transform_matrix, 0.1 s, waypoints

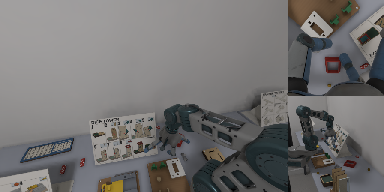R 374 156 189, 0 0 -100, 88 48 0, 29, tips 0 -24 157, 124 0 138, 0 24 158, -124 0 138. Base. Camera 24 188 777, 78 23 -58, 29 -96 0
matrix: -0.483 0.876 -0.004 0.374 0.876 0.483 -0.003 0.156 -0.001 -0.005 -1.000 0.189; gripper: 0.029; thumb: 0.000 -0.024 0.157; index: 0.124 0.000 0.138; middle: 0.000 0.024 0.158; ring: -0.124 0.000 0.138
base: 0.000 0.000 0.000

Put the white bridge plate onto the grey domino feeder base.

matrix: -0.483 0.876 -0.004 0.371 0.876 0.483 -0.003 0.148 -0.001 -0.005 -1.000 0.178; gripper: 0.054; thumb: 0.000 -0.041 0.157; middle: 0.000 0.041 0.158
base: 0.000 0.000 0.001
